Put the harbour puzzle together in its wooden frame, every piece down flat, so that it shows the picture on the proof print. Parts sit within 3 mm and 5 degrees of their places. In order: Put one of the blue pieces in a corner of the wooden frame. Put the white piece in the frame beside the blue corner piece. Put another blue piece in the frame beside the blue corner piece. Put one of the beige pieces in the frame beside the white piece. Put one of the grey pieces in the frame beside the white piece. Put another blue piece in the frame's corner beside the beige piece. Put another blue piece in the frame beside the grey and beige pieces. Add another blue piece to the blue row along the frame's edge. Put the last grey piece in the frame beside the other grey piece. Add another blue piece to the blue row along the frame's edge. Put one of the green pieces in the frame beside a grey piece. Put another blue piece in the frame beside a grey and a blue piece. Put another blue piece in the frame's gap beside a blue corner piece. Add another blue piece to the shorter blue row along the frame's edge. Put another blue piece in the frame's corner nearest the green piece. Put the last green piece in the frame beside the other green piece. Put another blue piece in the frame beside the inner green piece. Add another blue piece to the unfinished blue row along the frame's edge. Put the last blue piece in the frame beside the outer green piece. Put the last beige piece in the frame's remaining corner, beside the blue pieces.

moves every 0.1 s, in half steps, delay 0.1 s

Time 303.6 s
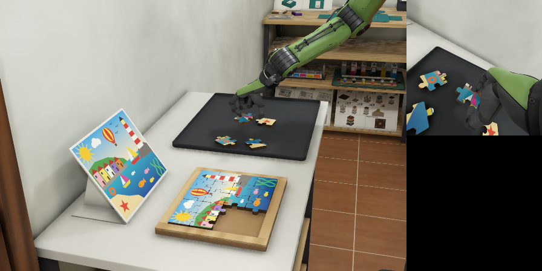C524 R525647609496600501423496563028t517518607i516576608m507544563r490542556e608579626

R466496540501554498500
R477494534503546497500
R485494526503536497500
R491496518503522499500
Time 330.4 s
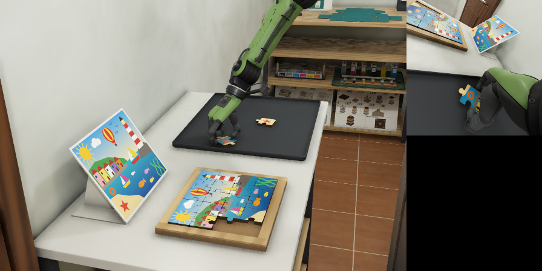C524 R510658586501600500420500440034t515513609i516581610m507544574r490540566e569551612

hold
hold
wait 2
R501498503
hold
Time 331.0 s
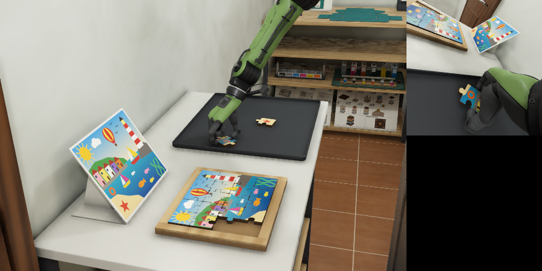C524 R510658586500600500420500440034t515513609i516581610m507544574r490540566e569551612

hold
hold
Rt501505497i501495497
hold
Rt501505498i501495498
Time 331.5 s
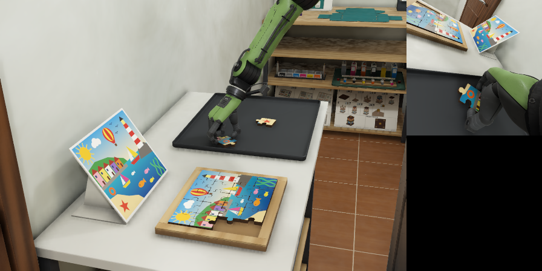C524 R510658586501600500420500440029t516517607i516577608m507544574r490540566e569551612

Rt500505499i500495500
Rt500501500i500499500
Rt500505499i500496499m500500499r500500499
Rt501508498i501493498m500500497r500500497
Rt500509497i501492497
Ri501491497m500500497r500500497
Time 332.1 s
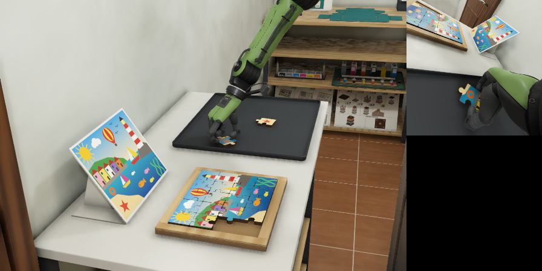C524 R510658586500600500420500440027t517518607i516576608m507544571r490541564e569551612

Rm500500497r500500497
Rt500508498m500500497
Rm500500497r500500497
hold
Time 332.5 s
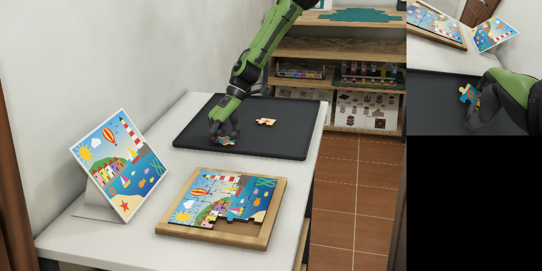C524 R510658586500600500420500440027t517518607i516577608m507544568r490541561e569551612

R500496500501500498500m500500497r500501497
R500490500
R498482499502500494500m500500497r500501498
R498474499501500492500
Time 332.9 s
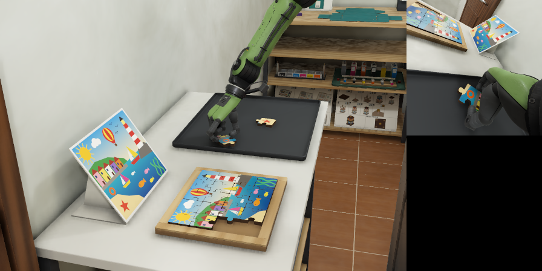C524 R510656586503600501420503440027t517518607i516576608m507544565r490542557e567548612

R492468510502500490500m500501498r500501498
R483464530503500488500
R483464558500504485500
R491468585497514481500
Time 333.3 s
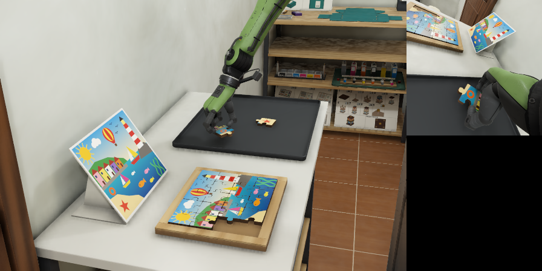C524 R507649591510599502420509440028t517518607i516576608m507545563r490542556e563541611

R503476588496520483500
R513488570496520488500
R513498542498514495500
R506500517499506497500
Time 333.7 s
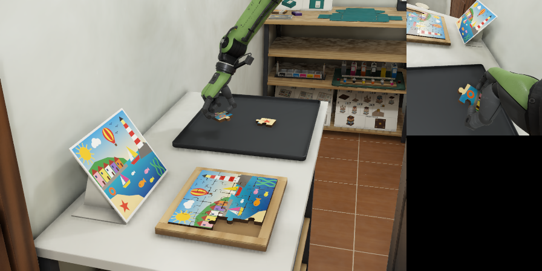C524 R509645608521598496414516452028t517518607i516576608m507545563r490543556e563539612

hold
hold
hold
B500500505
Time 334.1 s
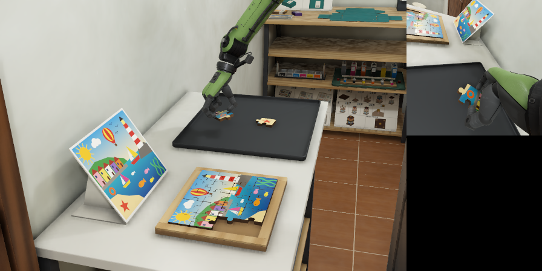C524 R509645608521598496414517452028t517518607i516576608m507545563r490543556e563539612

B500500515
B500500528
R500500496 B500500539
B500500548
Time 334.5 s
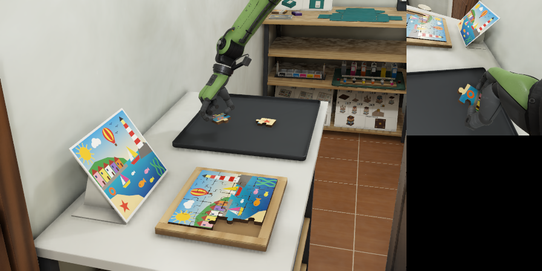C524 R505645596521598497418517446028t517518607i516576608m507545563r490543556e558539605

R499498497t499509497r499501500 B500500556
R499498497 B500500564
B500500570
R501500498 B500500574
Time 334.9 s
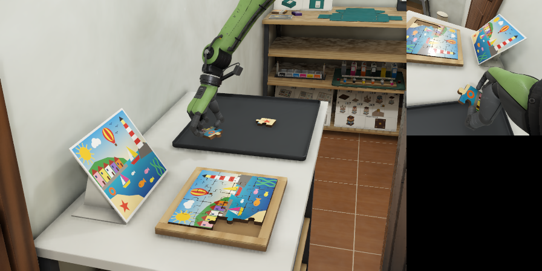C524 R498645565522598502430517431028t516518607i516577608m507545563r489543556e548539583

R501500498 B500500576
B500500578
B500500577
B500500575
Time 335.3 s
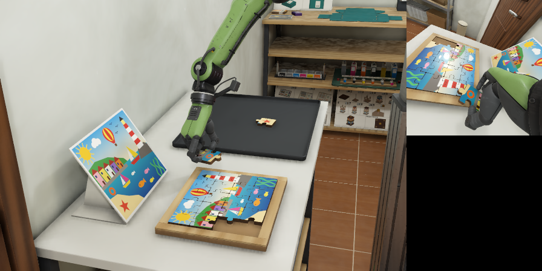C524 R497645530521598506445517418028t516518607i516577608m507545563r489543556e543539563

B500500571
B500500565
B500500558
R499500502 B500500550
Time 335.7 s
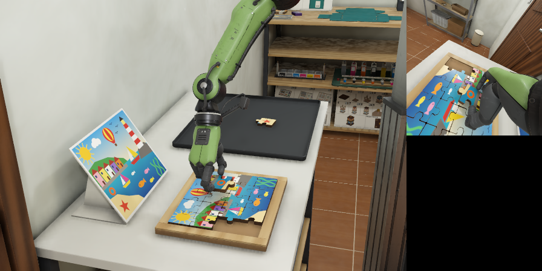C524 R504645493519598511466517408028t516518607i516577608m507545563r489543556e542539531

B500500541
R499500502 B500500530
B500500519
R498500504 B500500508
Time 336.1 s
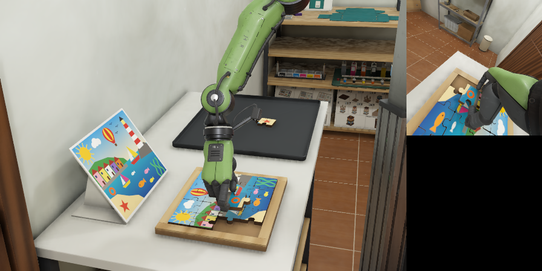C524 R510645478518598512474517405028t516518607i516577608m507545563r489543556e544539521

hold
hold
hold
R500500500
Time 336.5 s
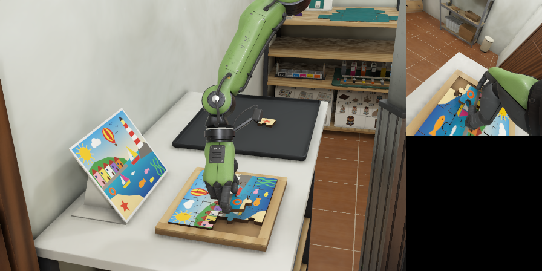C524 R510645478518598512475517405028t516518607i516577608m507545563r489543556e544539519

hold
hold
R490502487497502507500
R481504473492502514500
R479504468491504516500
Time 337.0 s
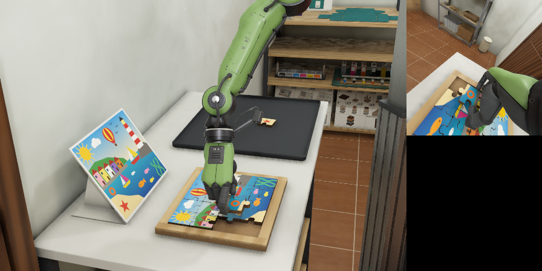C524 R508646475513599510473513404028t516518607i516577608m507545563r489543556e545540519

R481506473492504514500
R489504485
hold
R500500500
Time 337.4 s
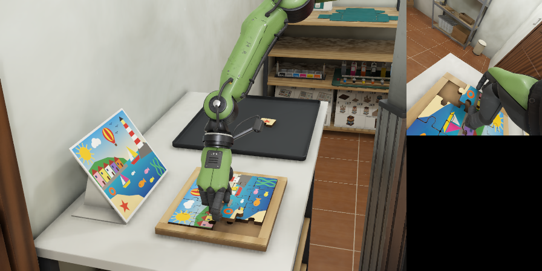C524 R505646471507600506471508405028t516518607i516577608m507545563r489543556e546543519

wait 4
R501500498
hold
hold
R500500500500500500500
hold
R499506502497500501500
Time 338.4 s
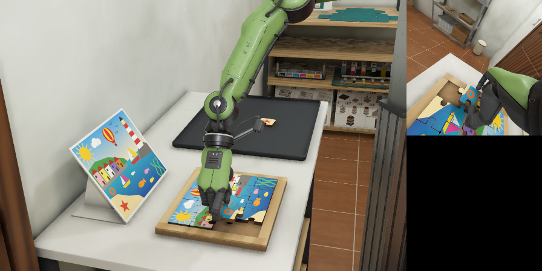C524 R505647471506600506471507405028t516518607i516577608m507545563r489543556e546543519

R499518502490498503500
R499524502488496504500
R502522501490498504500
R502516501494500504500
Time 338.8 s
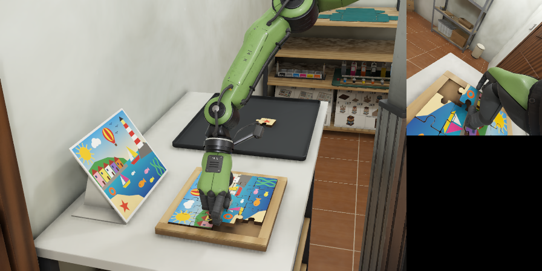C524 R505651471504600499472500404028t516518607i516577608m507545563r489543556e549550521

R500510500
R500506500499500502500
R500504500499500502500
R500504500499500502500
